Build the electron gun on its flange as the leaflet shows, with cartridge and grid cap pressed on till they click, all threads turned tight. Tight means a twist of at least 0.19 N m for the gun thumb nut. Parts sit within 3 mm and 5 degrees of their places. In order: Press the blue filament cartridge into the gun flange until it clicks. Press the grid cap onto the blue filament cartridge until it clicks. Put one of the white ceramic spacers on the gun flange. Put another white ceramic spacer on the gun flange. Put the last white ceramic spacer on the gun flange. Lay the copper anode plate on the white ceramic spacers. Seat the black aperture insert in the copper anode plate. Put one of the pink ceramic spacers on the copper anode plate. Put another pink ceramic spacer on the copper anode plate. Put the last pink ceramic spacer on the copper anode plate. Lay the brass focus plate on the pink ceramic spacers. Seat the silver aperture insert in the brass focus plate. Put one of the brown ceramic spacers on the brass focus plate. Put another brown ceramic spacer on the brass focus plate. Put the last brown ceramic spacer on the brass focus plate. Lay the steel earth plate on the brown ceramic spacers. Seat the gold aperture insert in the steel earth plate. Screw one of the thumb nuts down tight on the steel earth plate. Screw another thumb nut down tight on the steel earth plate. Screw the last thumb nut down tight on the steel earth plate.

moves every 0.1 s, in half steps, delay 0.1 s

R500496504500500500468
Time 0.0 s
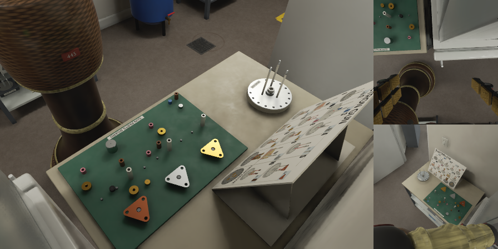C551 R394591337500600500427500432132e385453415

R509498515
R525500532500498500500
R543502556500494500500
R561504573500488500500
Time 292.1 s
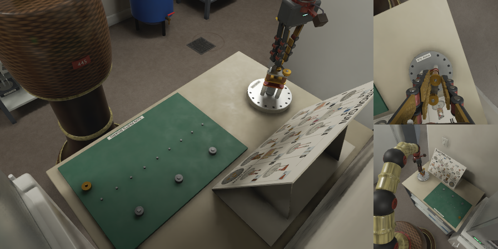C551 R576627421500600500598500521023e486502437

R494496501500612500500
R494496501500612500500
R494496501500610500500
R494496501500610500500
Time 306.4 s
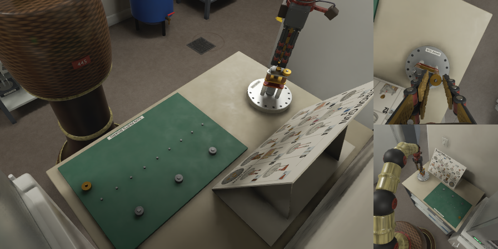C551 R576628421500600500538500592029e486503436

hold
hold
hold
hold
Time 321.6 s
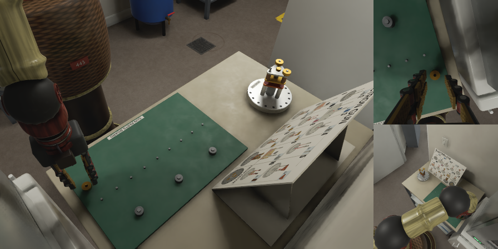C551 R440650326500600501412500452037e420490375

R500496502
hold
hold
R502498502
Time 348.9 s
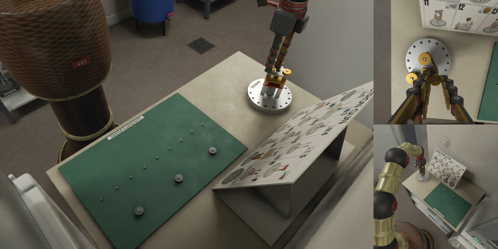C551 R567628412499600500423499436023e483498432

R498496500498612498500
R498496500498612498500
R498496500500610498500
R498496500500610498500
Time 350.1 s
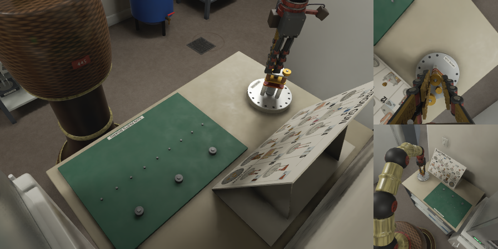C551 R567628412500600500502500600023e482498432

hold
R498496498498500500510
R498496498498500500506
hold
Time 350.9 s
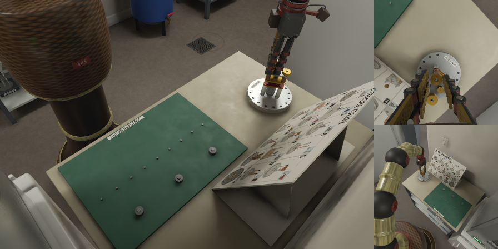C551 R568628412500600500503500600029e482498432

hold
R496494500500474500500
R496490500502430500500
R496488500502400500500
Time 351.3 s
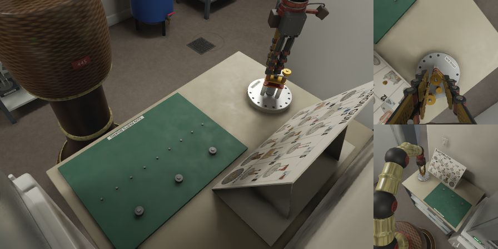C551 R568627412500600500479500598029e482498432

R496490500500390500500
R496494500500388500500
R496496500502388500500
R496498500502390500500
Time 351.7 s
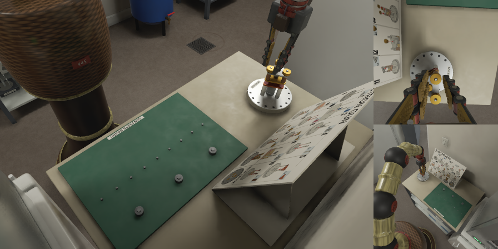C551 R567626412500600500413500550029e482497432

R496496500500390500500
R496496500500388500500
R498496500502388500500
R496496500502390500500
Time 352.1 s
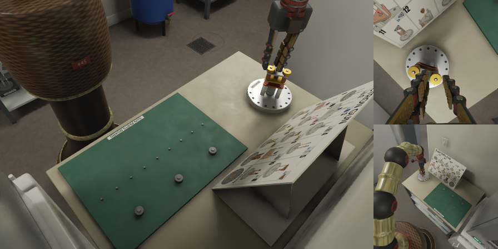C551 R568627412500600500405500469029e482497432

R496496500500390500500
R496496500500390500500
R496496500500390500500
R498496500502388500500
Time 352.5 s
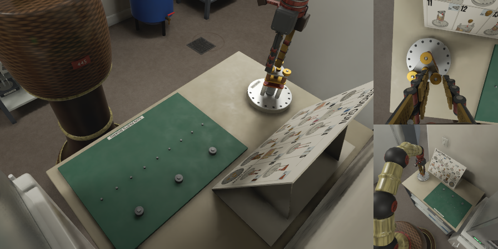C551 R567627412500600500459500409029e482497432

R498496500502388500500
R496496500500390500500
R496496500500390498500
R496494500500388498500
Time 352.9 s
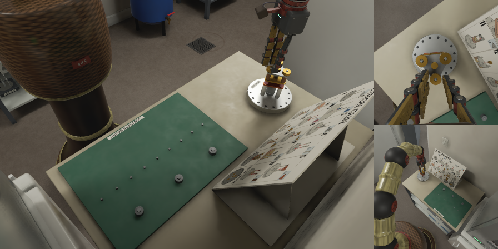C551 R568627412500600500531500405029e482497432

R496494500500388500500
R496496500500390500500
R498498500500390500500
R498496500500390500500
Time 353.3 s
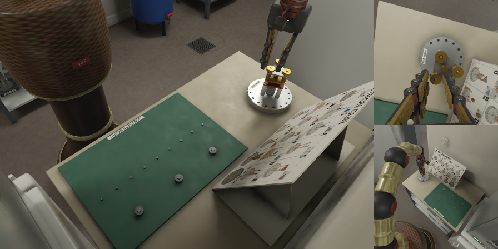C551 R567627412500600500595500469029e482497432

R496496500502388500500
R496498500502388500500
R496502500500390500500
R496502500500390500500
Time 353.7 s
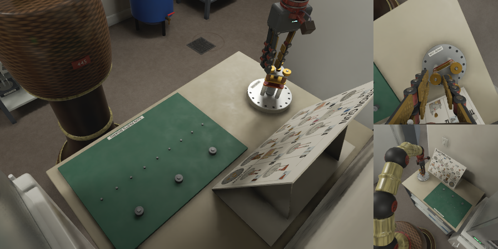C551 R568627412500600500587500550029e482498432

R496500500500388500500
R498496500500414498500
R496494500502458498500
R496494500500490500500
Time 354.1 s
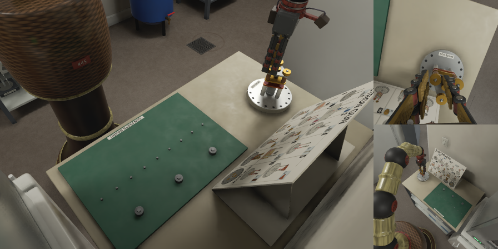C551 R568628412500600500544500590029e482498432

hold
hold
R496496500500500500491
R496496500
hold
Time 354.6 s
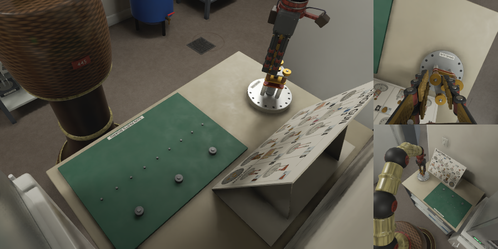C551 R568628412500600499543501590029e482498432

hold
hold
hold
R496496500500526500500
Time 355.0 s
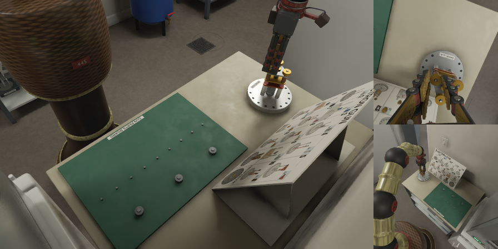C551 R567628412500600499543501590023e482498432

R498496500500570500496
R496496500500600498500
R496496500500610498500
R498496500500612500500
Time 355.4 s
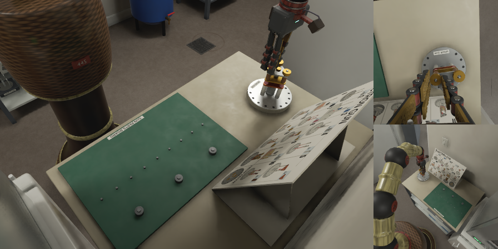C551 R567628412500600500589500545023e482498432

R498496500500610500500
R498496500500610500500
R498496500500612500500
R498496500500612500500
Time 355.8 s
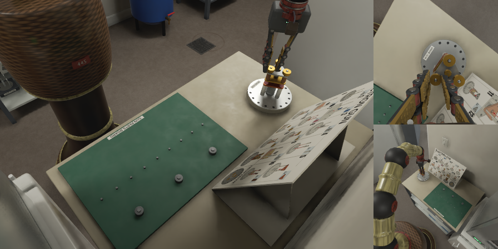C551 R567628412500600500593500464023e482498432

R498496500500610500500
R498496500498610500500
R498496500498612500500
R498496500500612498500
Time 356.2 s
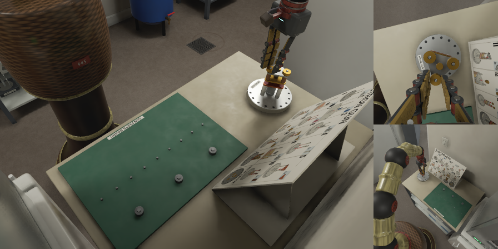C551 R567628412499600500536500407023e483498432

R498496500500610498500
R498496500500610498500
R498496500500612500500
R498496500498612500500
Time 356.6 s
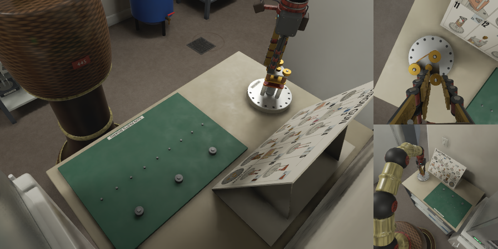C551 R567628412500600500455500411023e483498432

R498496500498610500500
R496496500498610498500
R496496500500612498500
R496496500500612498500
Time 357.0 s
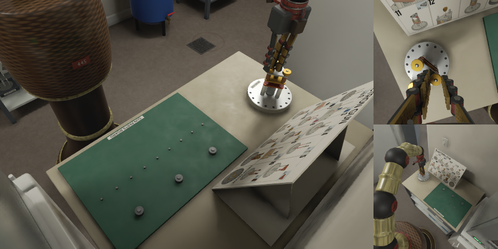C551 R567628412500600500404500474023e482498432

R496496500500612498500
R498496500498610500500
R498496500498610500500
R498496500500612498500
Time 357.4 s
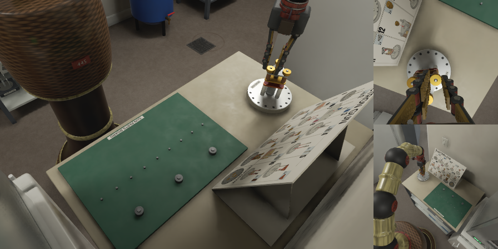C551 R567628412499600500416500554023e483498432

R496496500500612498500
R496496500498610498500
R498496500498610500500
R498496500500586500500
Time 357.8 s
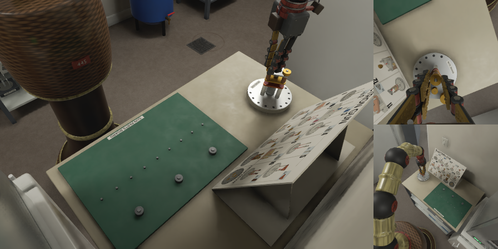C551 R567628412500600500484500599023e482498432

R498496500500542500500
hold
hold
R496496500500500498510
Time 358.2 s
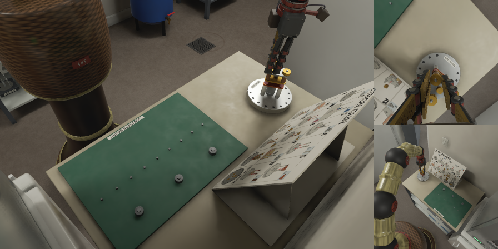C551 R567628412500600500502500600023e483498432

R496496500500500498506
hold
hold
hold
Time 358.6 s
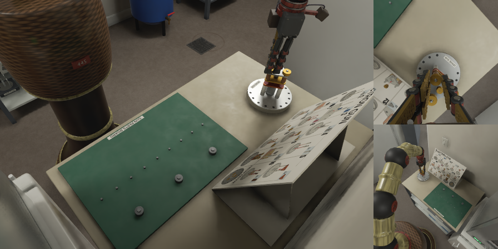C551 R567628412500600500502500600026e482498432

hold
R496494500500492500500
R496490500500454500500
R498488500500412500500
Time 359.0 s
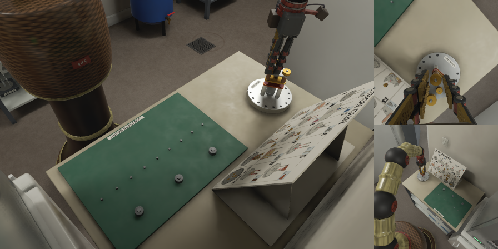C551 R567627412500600500488500599029e482498432

R498490500500392500500
R496494500500390500500
R496496500500390500500
R496496500502390500500
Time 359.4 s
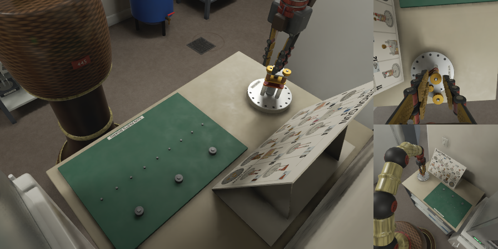C551 R568627412500600499419500559029e482497432

R496496500502388500500
R496496500500388500500
R496496500500390500500
R496496500500390500500
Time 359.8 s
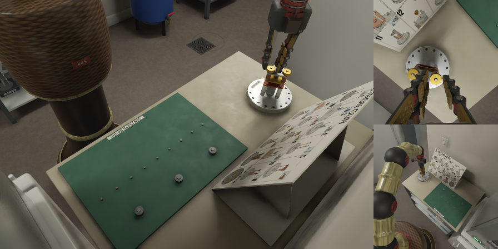C551 R567627412500600500402500479029e482497432

R496496500500390500500
R496496500500390500500
R498496500502390500500
R498496500502390500500
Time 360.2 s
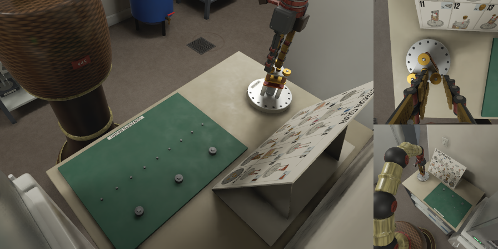C551 R567627412500600500449500414029e482497432

R496500500500388500500
R496504500500388500500
R496504500500390500500
R498498500500398500500
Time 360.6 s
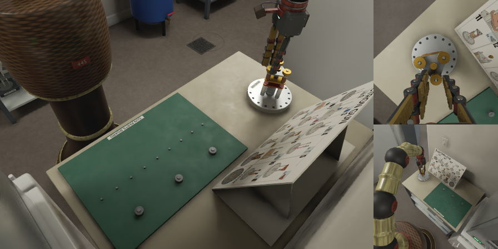C551 R567628412500600500530500405029e482498432

R496494500500436500500
R496494500500476498500
hold
hold
